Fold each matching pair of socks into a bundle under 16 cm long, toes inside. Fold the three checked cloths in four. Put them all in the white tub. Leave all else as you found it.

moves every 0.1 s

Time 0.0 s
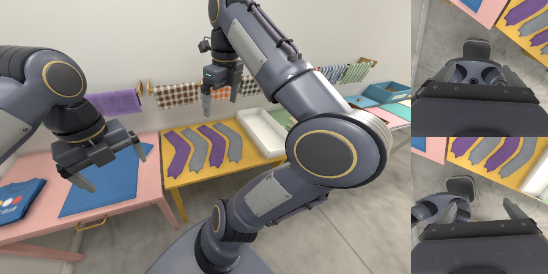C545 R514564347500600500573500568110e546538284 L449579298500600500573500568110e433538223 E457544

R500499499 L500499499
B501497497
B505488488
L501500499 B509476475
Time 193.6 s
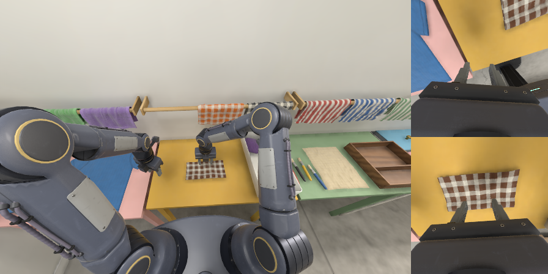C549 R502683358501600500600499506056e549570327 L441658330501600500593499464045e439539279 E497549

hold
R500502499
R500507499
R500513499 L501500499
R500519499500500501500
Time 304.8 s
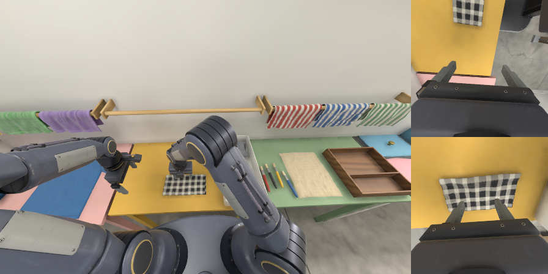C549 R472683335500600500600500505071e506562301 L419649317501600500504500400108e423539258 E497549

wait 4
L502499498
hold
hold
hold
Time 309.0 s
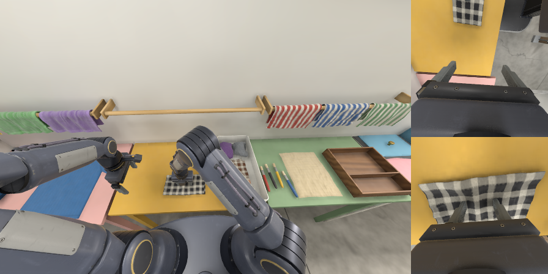C549 R472704334500600500600500502063e498576307 L420649317501600500504500400108e423539258 E497549

hold
R502503498500500500497
hold
R501503499500500500497
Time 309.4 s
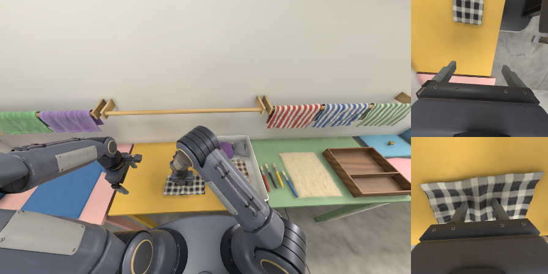C549 R472704334500600500600500502057e498576307 L420649317501600500504500400108e423539258 E497549

hold
R501503499500500500497
hold
R502503498500500500497
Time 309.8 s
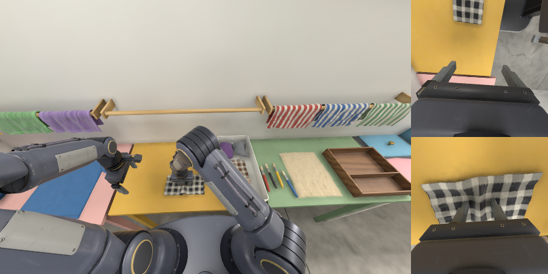C549 R472704334500600500600500502052e498576307 L420649317501600500504500400108e423539258 E497549

hold
R502503498499500500497
hold
R502502499500500500497
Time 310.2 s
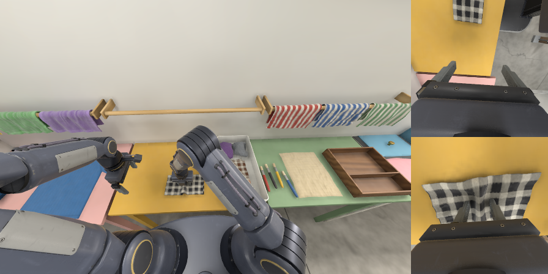C549 R472704334500600499600500502047e498576307 L420649317501600500504500400108e423539258 E497549

R502503499
R501503499500500500497
hold
R501503498500500500497
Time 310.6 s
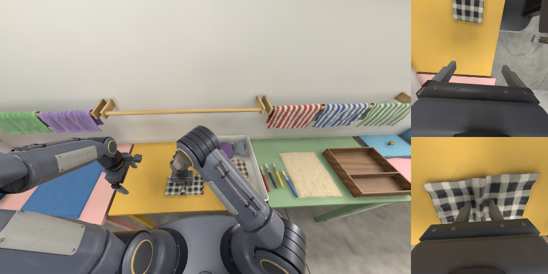C549 R472704334500600500600500502042e498576307 L420649317501600500504500400108e423539258 E497549

hold
R502503498500500500497
hold
R502503499500500500497
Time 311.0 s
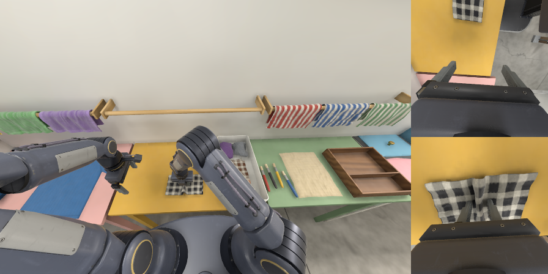C549 R472704334500600500600500502036e498576307 L420649317501600500504500400108e423539258 E497549

hold
R502503499500500500497
hold
R501503499499500500497
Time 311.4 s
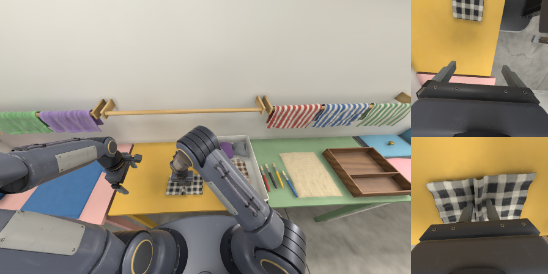C549 R472704334500600500600500502031e498576307 L420649317501600500504500400108e423539258 E497549

hold
R501503498500500500497
hold
R502503498500500500497
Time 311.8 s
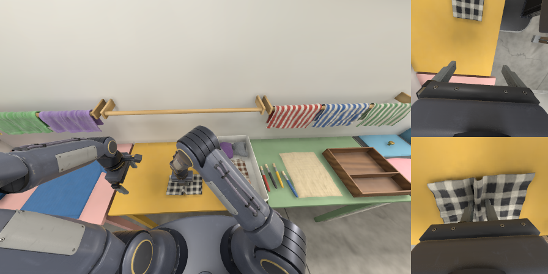C549 R472704334500600500600500502026e498576307 L420649317501600500504500400108e423539258 E497549

hold
R502503499500500500497
hold
R502503498500500500497
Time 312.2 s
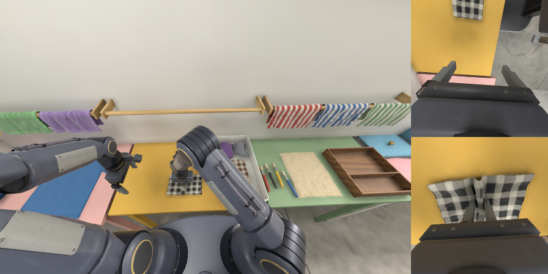C549 R472704334500600500600500502021e498576307 L420649317501600500504500400108e423539258 E497549

hold
R502503498500500500497
hold
R501503499500500500497
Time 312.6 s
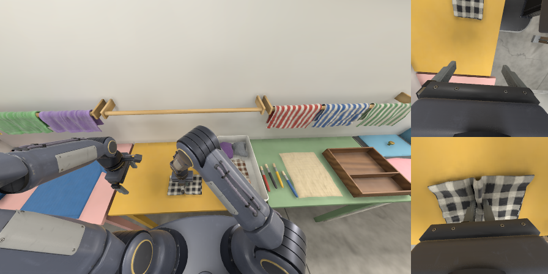C549 R472704334500600500600500502017e498576307 L420649317501600500504500400108e423539258 E497549

hold
R501503498499500500497
hold
R502503498500500500497
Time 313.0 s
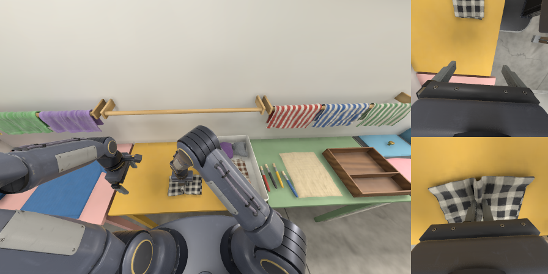C549 R472704334500600500600500502013e498576307 L420649317501600500504500400108e423539258 E497549

hold
hold
hold
R501503499500500500496
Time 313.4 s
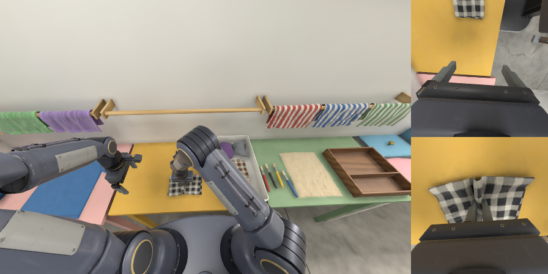C549 R472704334500600500600500502007e498576307 L420649317501600500504500400108e423539258 E497549

hold
R502503498500500500497
hold
hold
R502500498
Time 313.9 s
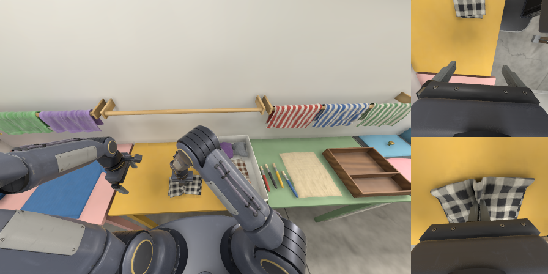C549 R472704334499600500600501502003e498576307 L420649317501600500504500400108e423539258 E497549

R502496498
R502488499
R502480499500499500500
R503475499
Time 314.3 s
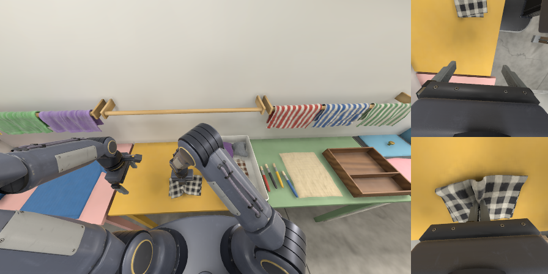C549 R472698333500600500600500503003e500573305 L420649317501600500504500400108e423539258 E497549

R504473499500498500500
R504473499499498499500
R504472500499497499500
R504471500500496500500
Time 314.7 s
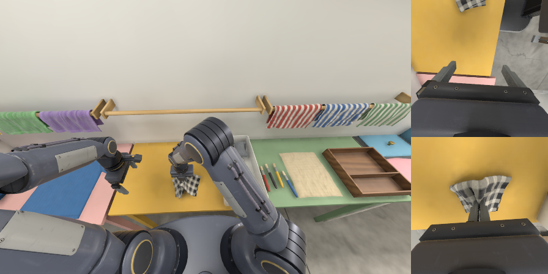C549 R474686334500600499600500506003e505565302 L420649317501600500504500400108e423539258 E497549

R505471499500496500500
R506472498500496500500
R507473499500495500500
R508476500500493501500
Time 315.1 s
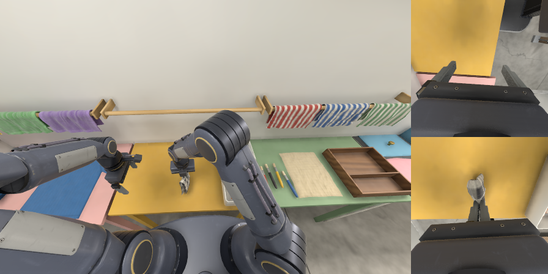C549 R476675334500600499599500513003e511557299 L420649317501600500504500400108e423539258 E497549

R509478500499491501500
R513479500499488502500
R516479500499486503500
R519479500499485504500
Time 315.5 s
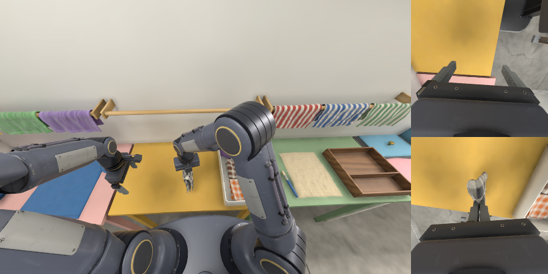C549 R481666334497600498595504531003e521551298 L420649317501600500504500400108e423539258 E497549

R522480500498485503500
R524482501498485503500
R526484501498485503500
R527486501498485503500
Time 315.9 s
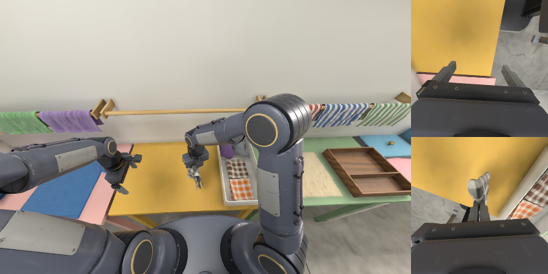C549 R491659335493600494586509551003e535547299 L420649317501600500504500400108e423539258 E497549

R528488501499485503500
R527491501499485503500
R526494501498486503500
R526497501498486503500
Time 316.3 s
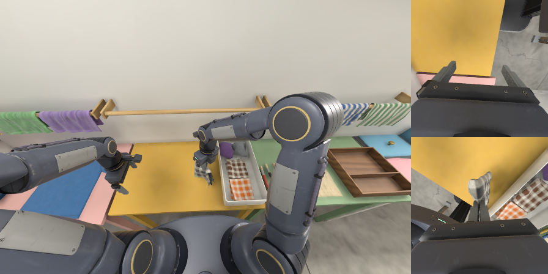C549 R502656336490599490573514567003e547545299 L420649317501600500504500400108e423539258 E497549

R527499501497487502500
R528500502498487501500
R529500503498487501500
R530499502498487501500
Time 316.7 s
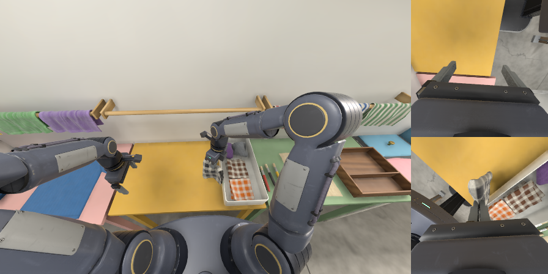C549 R514656337490598485558518579003e556546300 L420649317501600500504500400108e423539258 E497549

R530499502497487501500
R530500502497487501500
R530500503498487501500
R529499503498487501500
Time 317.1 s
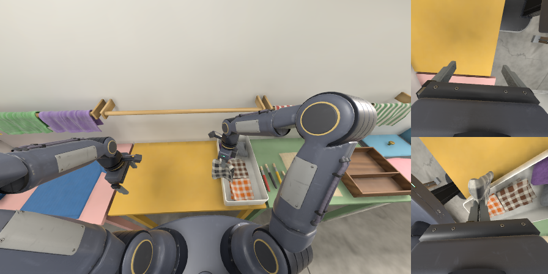C549 R526656338492598479542522588003e562547301 L420649317501600500504500400108e423539258 E497549

R529499503498487501500
R528500503498487501500
R528500503498487501500
R526499503498488501500
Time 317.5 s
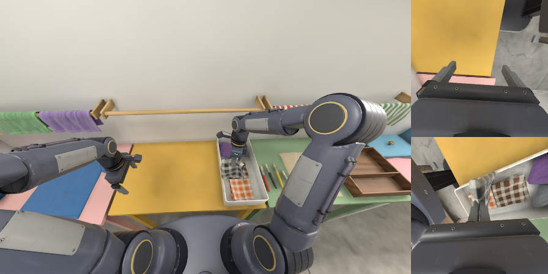C549 R538656340495597475524526594003e568548301 L420649317501600500504500400108e423539258 E497549

R524500503497488501500
R521502504497488501500
R519506504498489501500
R518513503498490500500
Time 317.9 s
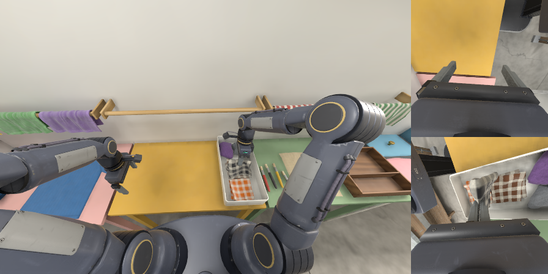C549 R547658342498596471508529595003e571550304 L420649317501600500504500400108e423539258 E497549

R517519504498491500500
R514521504498492500500
R512520504498494500500
R508515502499496500500
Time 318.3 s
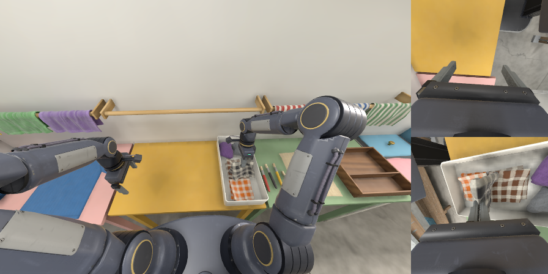C549 R552666344501594467498533594003e572555310 L420649317501600500504500400108e423539258 E497549

R505510501499497500500
hold
R501500499
hold
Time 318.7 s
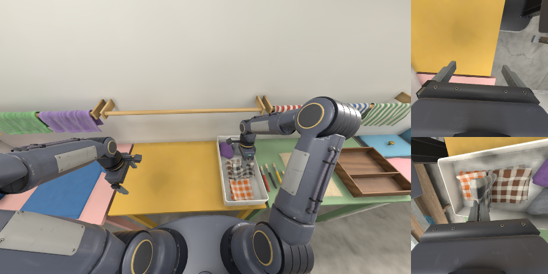C549 R553668344502594467496533594003e572557312 L420649317501600500504500400108e423539258 E497549

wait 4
R500501499
R500504499
R500507498499500500500
R500509497
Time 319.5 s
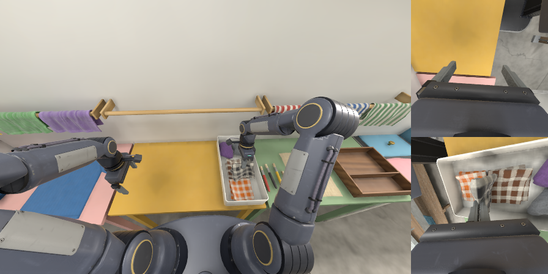C549 R553670344502594466496534594003e572558313 L420649317501600500504500400108e423539258 E497549

R500511498498499500500
R500513498
R500514499499500500500
R500514499499500500500
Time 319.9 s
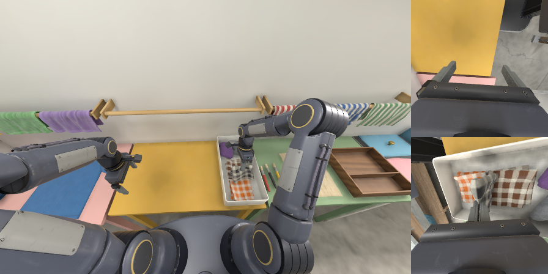C549 R553675343502593464496536593003e571561317 L420649317501600500504500400108e423539258 E497549

R500511501
R500509503
R500506507
R499504511501500500500
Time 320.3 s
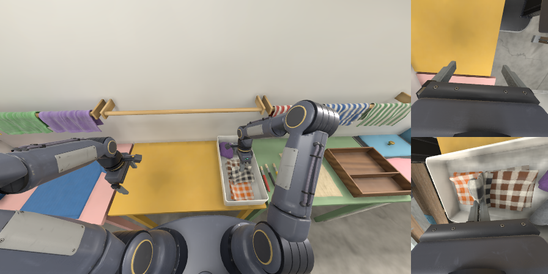C549 R553679345502593463495537593003e571565320 L420649317501600500504500400108e423539258 E497549

R499503514502500500500
R499503515502500500500
R500505514
R500505513
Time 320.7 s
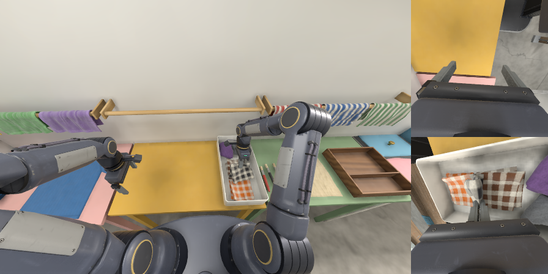C549 R553681352502594465496535594003e570568323 L420649317501600500504500400108e423539258 E497549

R500506511
R500507511
R500508510499500500500
R500507510
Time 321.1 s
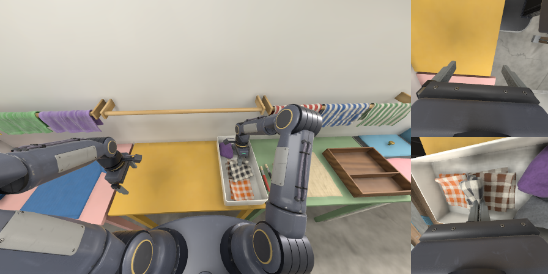C549 R552684357502594465496535593003e569572326 L420649317501600500504500400108e423539258 E497549

R499508510499500500500
R499508510499500500500
R500508509497500500500
R500508509496500500500
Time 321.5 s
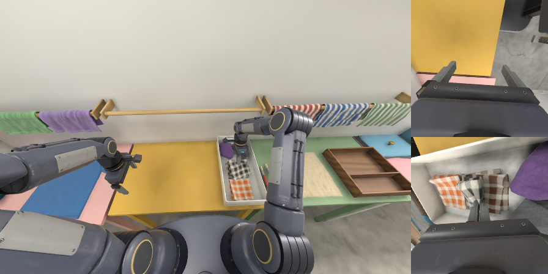C549 R552688361502593462496538592003e568578330 L420649317501600500504500400108e423539258 E497549

R500508509496500500500
R500508509496500500500
R500508508495500500500
R499508508495500500500
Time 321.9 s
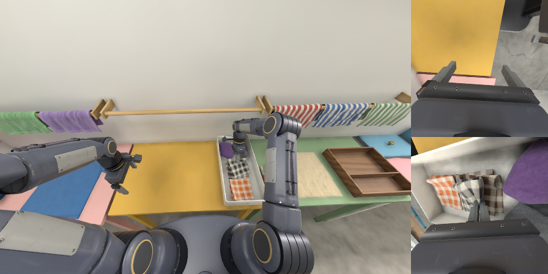C549 R552691365502590456496544590003e566587334 L420649317501600500504500400108e423539257 E497549

R499507507496500500500
R500506506497499500500
R500504504497499500500
R500502502498500500500
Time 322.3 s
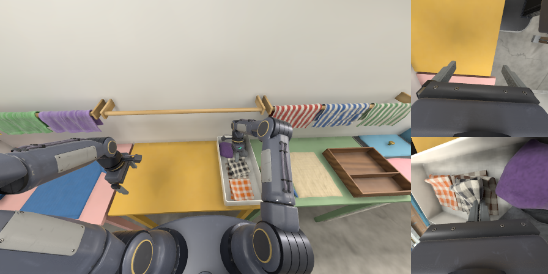C549 R552694368502587451495549587003e564594337 L420649317501600500504500400108e423539257 E497549

R500501500
hold
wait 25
R501499499500500500514
hold
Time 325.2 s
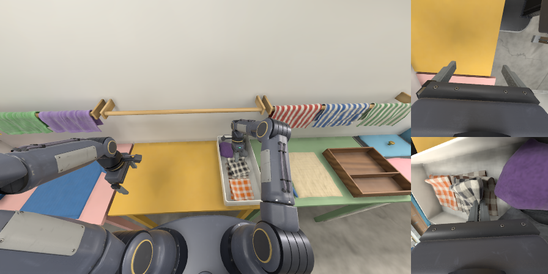C549 R552695368502587450496550587003e564595337 L420649317501600500504500400108e423539257 E497549

hold
hold
hold
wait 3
R499500500502500500500
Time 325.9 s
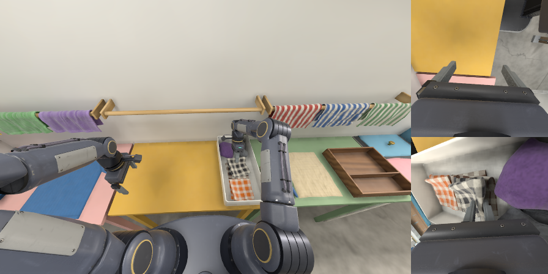C549 R552695368502587451496550587017e564595337 L420649317501600500504500400108e423539257 E497549

R499500501503500500500
R500498503506500500500
R500498504509500500500
R500497506511500501500
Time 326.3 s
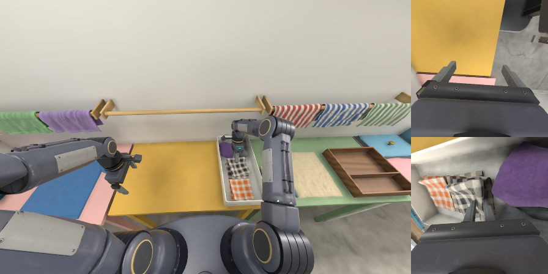C549 R551694370502591459496541591017e565591336 L420649317501600500504500400108e423539257 E497549

R500497506512500501500
R500496506513500501500e501479491
R500495505513500500500
R500493504512500500500
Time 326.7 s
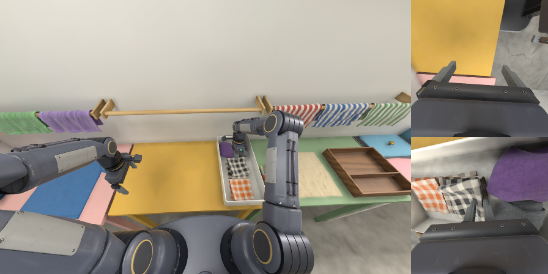C549 R551693373501597477495523597017e565582332 L420649317501600500504500400108e423539258 E497549

R500492503512500501500
R501491503512500501500
R500489502512500500500
R500487500511500500500
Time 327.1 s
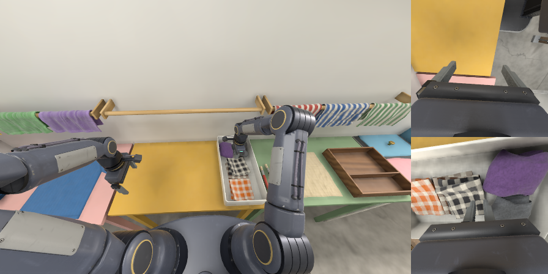C549 R551689374501600494495506600017e567574328 L420649317501600500504500400108e423539258 E497549

R500485498510500501500
R501485497509500501500
R501485496507500500500
R500485495506500500500
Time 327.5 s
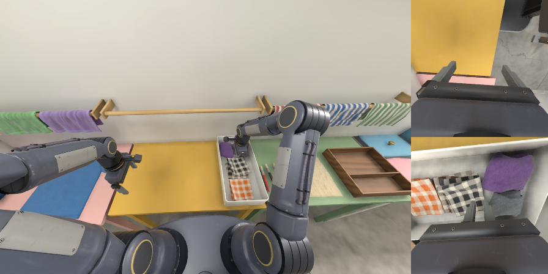C549 R551683373500600506495494600017e567566322 L420649317501600500504500400108e423539258 E497549

R500485494504500500500
R501486493504500500500
R500486493503500500503
R500486493503500500500
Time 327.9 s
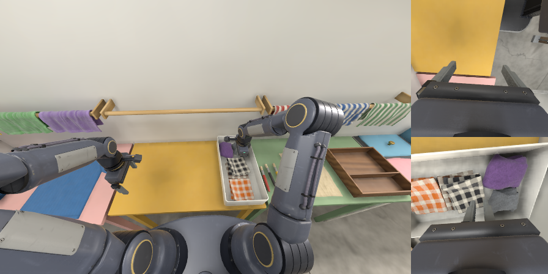C549 R551677371500599511495489599017e568560316 L420649317501600500504500400108e423539258 E497549

R500486492503500500508
R501487492503500500500
R501487491502500500505
R501487491501500501500
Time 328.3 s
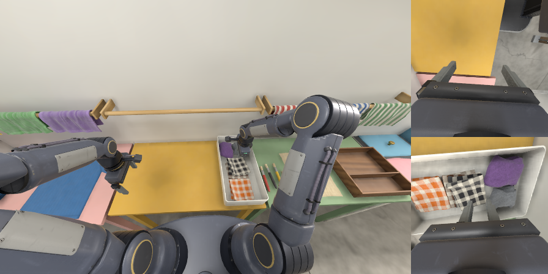C549 R552672368500599515495485599030e568555311 L420649317501600500504500400108e423539258 E497549

R501487491501500501505
R501488490501500500500
R500488490501500500504
R500489490501500500500
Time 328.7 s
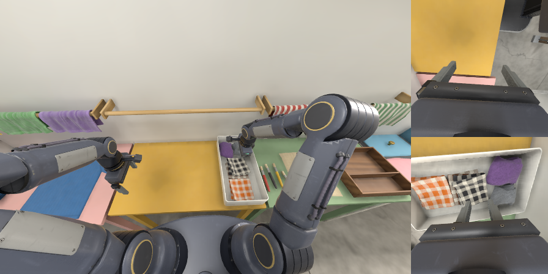C549 R552667364499599516495484599039e570551305 L420649317501600500504500400108e423539258 E497549

R500491492501500500500
R500493494
R500495496
hold
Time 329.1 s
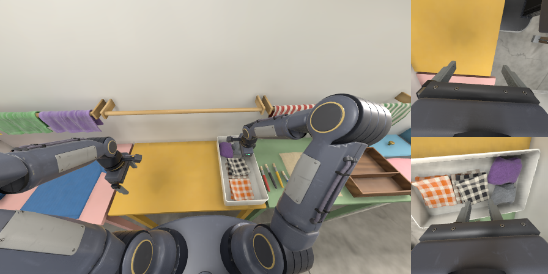C549 R552664362499599517495483598039e570549302 L420649317501600500504500400108e423539258 E497549

hold
hold
R501497495501500500506
R503493490501500500519
R504488483
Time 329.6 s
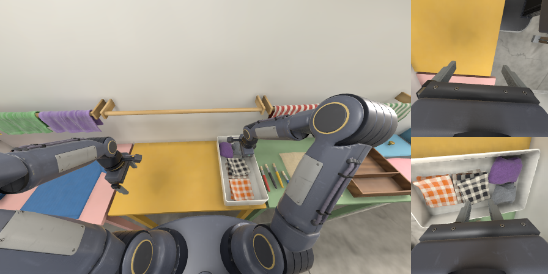C549 R552663360499598518495482598047e571548299 L420649317501600500504500400108e423539258 E497549

R506484476500500500528
R507482471
R508482468500500500516
R508483466
